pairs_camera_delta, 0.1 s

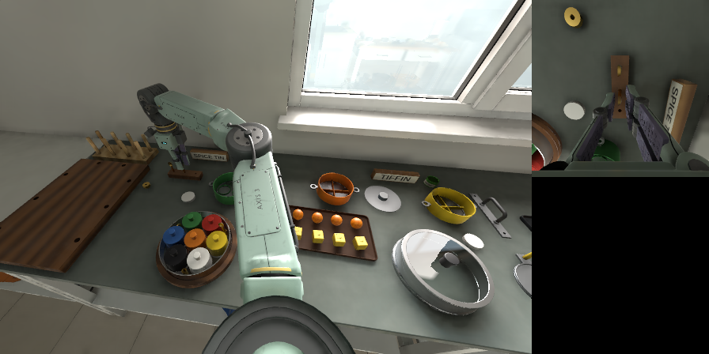R -318 -52 741, 0 71 70, 14 -70 70, 17. Base. Camera 552, 0 -71 -70

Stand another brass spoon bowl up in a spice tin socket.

position x=+0 y=+0 z=+0 rotation rx=+0.0 ry=+0.0 rz=+0.0 grip=-17 | base forward=+0 left=+0 turn_left=+0.0
